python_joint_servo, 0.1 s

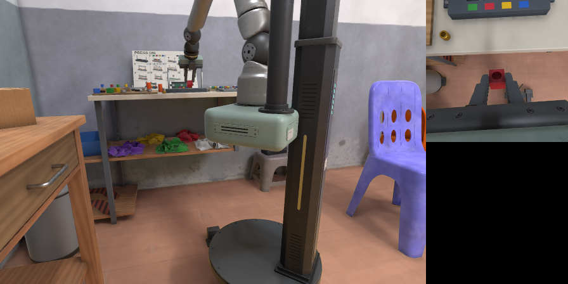R joints 18 17 -5 121 -29 16 -135, 508 -233 872, 37 -33 -87, -66 -75 0, 26. Torso joints 402. Base. Camera -257 748 876, 52 -81 -26, -84 -54 -1
arm.servo_j([0.316, 0.293, -0.088, 2.105, -0.512, 0.286, -2.356])
arm.gripper.move(0.026)
torso.move(0.402)
base.move(0.000, 0.000, 0.000)

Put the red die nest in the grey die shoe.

arm.servo_j([0.118, 0.362, -0.331, 2.028, -0.684, 0.161, -2.161])
arm.gripper.move(0.000)
